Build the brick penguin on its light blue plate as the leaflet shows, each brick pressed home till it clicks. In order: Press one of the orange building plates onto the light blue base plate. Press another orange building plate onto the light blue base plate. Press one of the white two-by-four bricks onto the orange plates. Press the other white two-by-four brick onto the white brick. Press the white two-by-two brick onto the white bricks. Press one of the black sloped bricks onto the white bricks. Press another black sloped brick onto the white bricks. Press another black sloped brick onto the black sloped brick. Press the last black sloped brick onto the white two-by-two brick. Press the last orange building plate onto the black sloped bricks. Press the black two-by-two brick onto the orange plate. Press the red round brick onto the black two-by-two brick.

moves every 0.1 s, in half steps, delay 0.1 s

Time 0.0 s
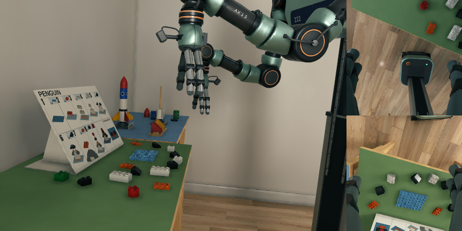C509 R528536554500600500521500402126t500425646i512574647m488574647e603498573 L506508429500600500479500598126t500575645i512426647m488426647e581476442

R502498500 L502498500
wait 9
B503501502
B510502507
B521504514
L497502495 B531506521
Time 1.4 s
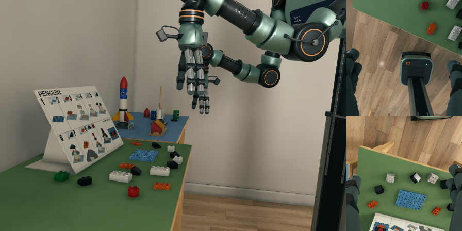C509 R527536552500600500521500402126t500425646i512574647m488574647e601498572 L506508428500600500479500598126t500575645i512426647m488426647e580476440

B540508527
B548510533
B555511538
B558512540
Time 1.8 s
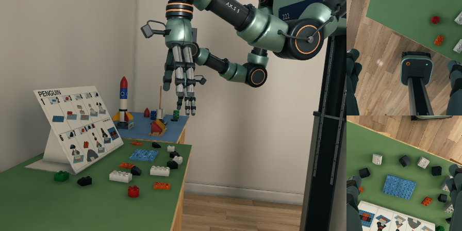C509 R508536537500600500529500404126t500425646i512574647m488574647e581498562 L497508411500600500471500596126t500575645i512426647m488426647e570476429

B559513541
B559514541
B558513540
B557512539
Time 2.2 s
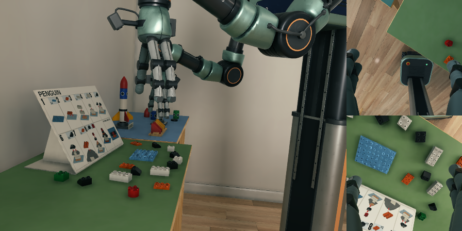C509 R482536509500600500540500408126t500425646i512574647m488574647e552498543 L486509383500600500460500592126t500575645i512426647m488426647e557476410

B551511536
B544509531
B535507525
B526505518
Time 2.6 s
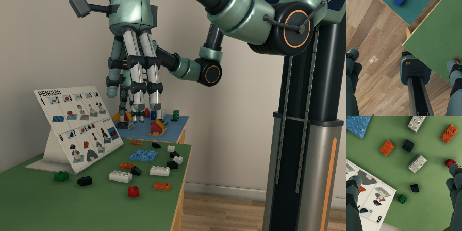C509 R462537482500600500550500413126t500425646i512574647m488574647e528498524 L479509357500600500450500587126t500575645i512426647m488426647e547476392

B516503511
B506501504
hold
hold
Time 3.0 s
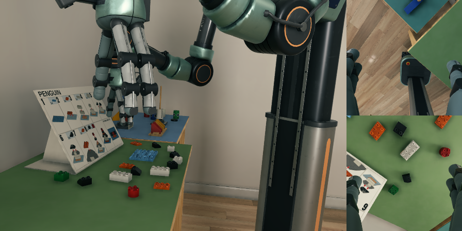C509 R456536472500600500553500415126t500425646i512574647m488574647e520498517 L478508348500600500447500585126t500575645i512426647m488426647e544476386

hold
hold
hold
hold
